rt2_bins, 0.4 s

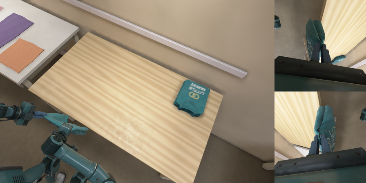R 416 -87 1001, 40 31 -86, -90 -1 -43, 8. L 411 90 999, 40 -33 -86, 91 1 42, 6. Base. Camera 400 -482 1844, 42 20 -89, 48 -88 3

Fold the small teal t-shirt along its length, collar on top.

0 129 128 97 128 120 128 239 129 128 98 127 120 127 242 128 128 128
